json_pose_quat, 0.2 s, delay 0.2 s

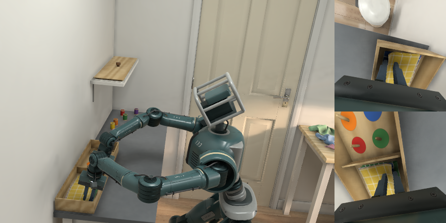R 595 20 819, 21 0 -98, -98 0 -21, 17. L 594 210 821, 21 0 -98, 98 0 21, 17. Base. Camera 256 1441 1752, 2 -93 -36, -100 -5 9
{"right": {"position": [0.595, 0.020, 0.819], "rotation": [0.075, -0.702, 0.704, -0.072], "gripper": 0.017}, "left": {"position": [0.594, 0.210, 0.821], "rotation": [0.073, 0.701, 0.705, 0.076], "gripper": 0.017}, "base": [0.000, 0.000, 0.000]}

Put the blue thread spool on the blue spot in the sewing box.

{"right": {"position": [0.595, 0.020, 0.840], "rotation": [0.059, -0.704, 0.706, -0.057]}, "left": {"position": [0.593, 0.210, 0.842], "rotation": [0.058, 0.703, 0.707, 0.060]}}
